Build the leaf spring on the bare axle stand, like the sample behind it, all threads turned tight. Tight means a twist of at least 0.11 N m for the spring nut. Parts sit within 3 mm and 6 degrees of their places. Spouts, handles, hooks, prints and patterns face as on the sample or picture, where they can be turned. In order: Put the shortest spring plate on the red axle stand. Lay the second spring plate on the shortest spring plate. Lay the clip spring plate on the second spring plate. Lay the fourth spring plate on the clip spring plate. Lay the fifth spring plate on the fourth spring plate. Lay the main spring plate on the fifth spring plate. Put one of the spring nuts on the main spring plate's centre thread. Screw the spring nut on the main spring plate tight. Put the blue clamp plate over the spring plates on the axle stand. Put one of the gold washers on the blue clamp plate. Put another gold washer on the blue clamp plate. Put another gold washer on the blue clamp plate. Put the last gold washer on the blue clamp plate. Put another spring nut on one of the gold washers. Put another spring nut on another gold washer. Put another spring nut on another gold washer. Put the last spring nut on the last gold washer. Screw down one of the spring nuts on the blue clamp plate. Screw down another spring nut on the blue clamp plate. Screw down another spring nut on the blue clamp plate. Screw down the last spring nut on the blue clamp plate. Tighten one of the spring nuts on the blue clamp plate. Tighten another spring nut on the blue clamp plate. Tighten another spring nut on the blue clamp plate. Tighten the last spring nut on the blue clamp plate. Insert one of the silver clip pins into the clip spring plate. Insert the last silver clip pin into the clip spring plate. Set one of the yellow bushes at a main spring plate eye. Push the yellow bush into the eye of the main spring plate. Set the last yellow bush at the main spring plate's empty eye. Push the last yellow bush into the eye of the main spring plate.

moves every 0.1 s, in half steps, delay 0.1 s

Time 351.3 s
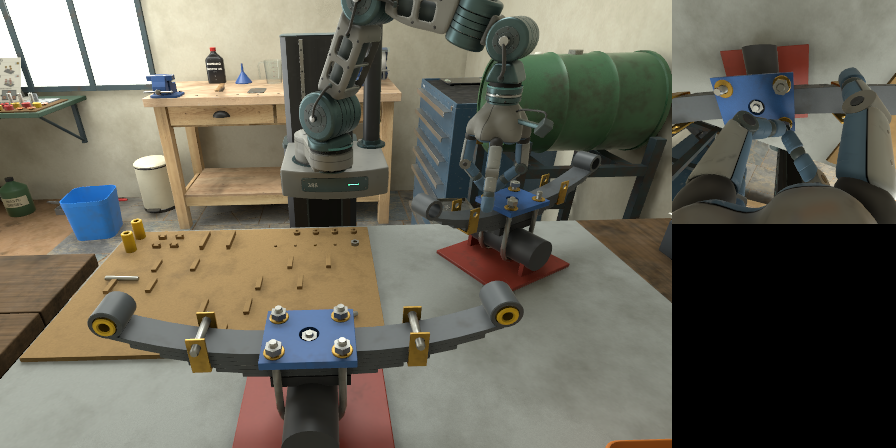C528 R574577439501600500406500534000t500490653i599500655m500509653r401500655e518495482

Rt500489503i519500488m500512503r482500489
Rt500486504i518500488m500515504r486500490
R501502497t500485505i514500489m500517505r487500489
Rt500490504
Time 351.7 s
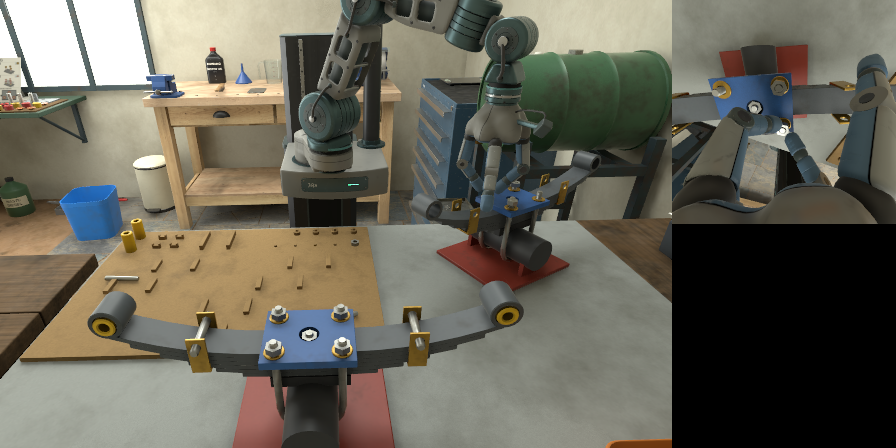C528 R573578439501600500406500534019t500480656i618500644m500518656r385500645e518495482

Rt500498501m500503501r495500496
R500496500t500502500
R500488500m500498500
R498478501r499500500
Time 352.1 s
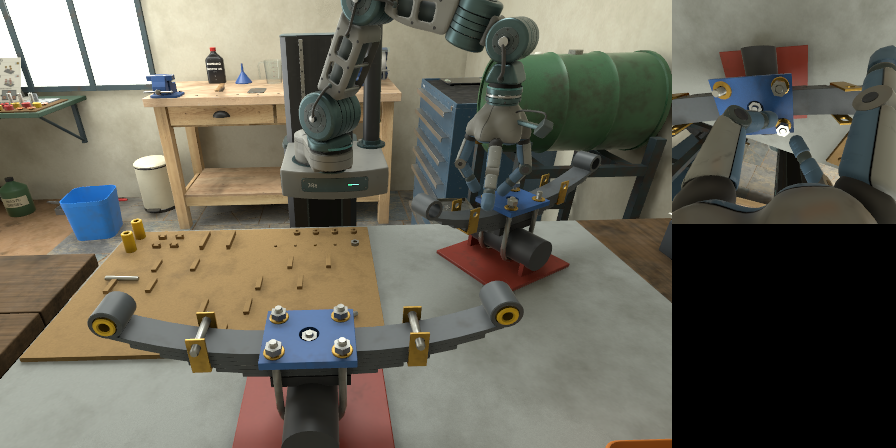C528 R574577439501600500406500534029t500476658i624500639m500524657r378500639e518495482

R498474501r498500499
R500478500
R500488500
R500496500
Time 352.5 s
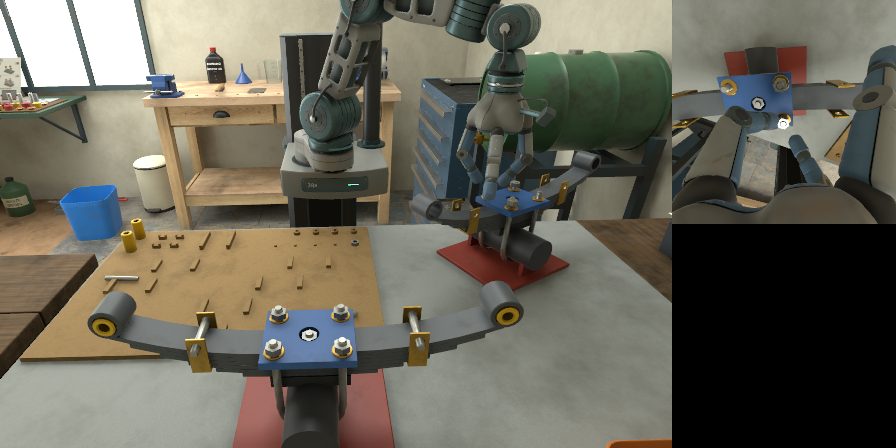C528 R574572439501600500406501534026t500477658i624500638m500523657r376500638e517495482

hold
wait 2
R498492501t500501500
R493486504
R477486520500496500500
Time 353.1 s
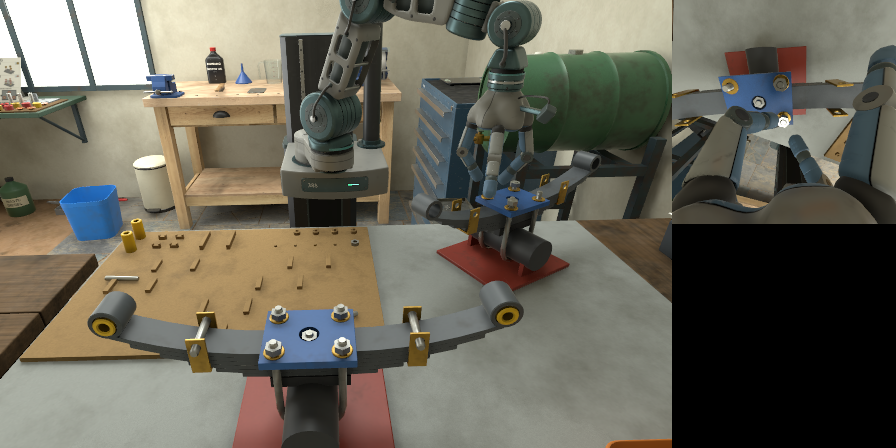C528 R573571439501600500406501534026t500477658i624500638m500523657r376500638e517495483

R456492535501492502500
R438502552500490500500e434482531
R429514560500490500500e420482535
R419524559500488500500
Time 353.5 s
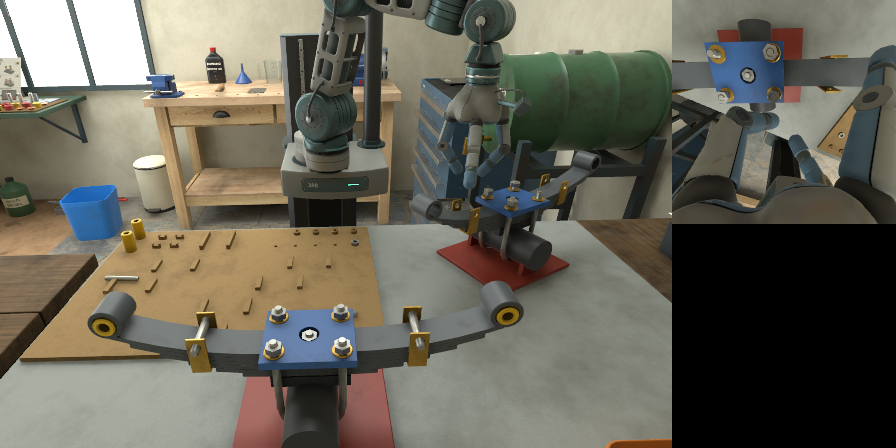C528 R564571447501600500404501528025t500478658i624500638m500523657r376500638e508491488

R416532554501486502500
R413540542503486501500
R411548529503486501500
R412552514501486502500
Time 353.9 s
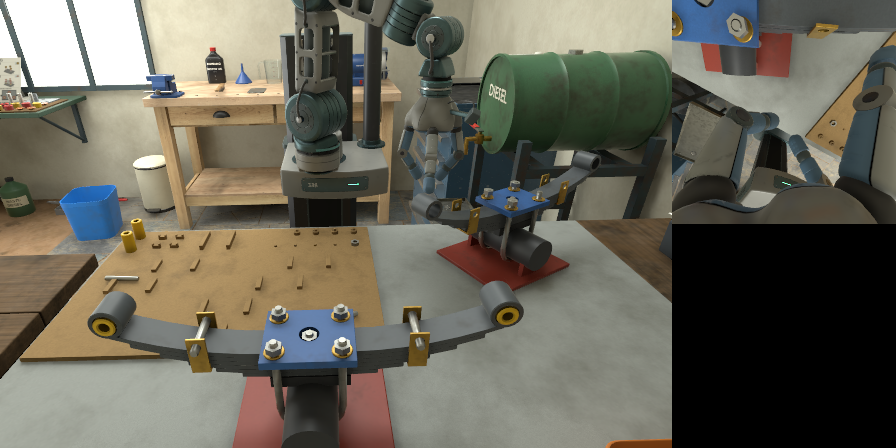C528 R543580459500600500402500517025t500478658i624500638m500523657r376500638e487489497

R414556503500486500500
R415560493500488500500
R414560484500488500500
R419560478501488502500
